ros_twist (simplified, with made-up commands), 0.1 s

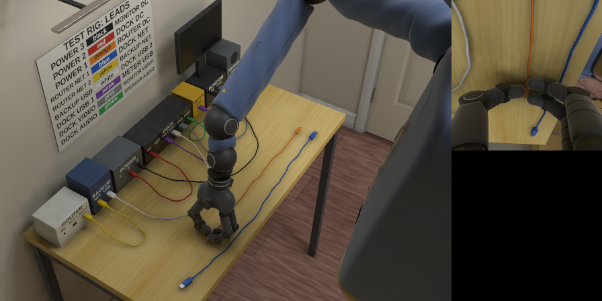R 604 -70 9, -1 23 -97, -100 -2 0, 2, tips 0 -15 159, 15 9 160, -15 11 161. Base. Camera -13 810 1370, 39 -61 -69, -84 -55 0

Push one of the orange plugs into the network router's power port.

twist: {linear: {x: -0.002, y: -0.003, z: 0.014}, angular: {x: 0.00, y: 0.00, z: 0.00}}
gripper: {position: 0.000}
thumb: {thumb_x: 0.000, thumb_y: 0.000, thumb_z: 0.000}
index: {index_x: 0.000, index_y: 0.000, index_z: 0.000}
middle: {middle_x: 0.000, middle_y: 0.000, middle_z: 0.000}
cmd_vel: {linear: {x: 0.000, y: 0.000}, angular: {z: 0.00}}
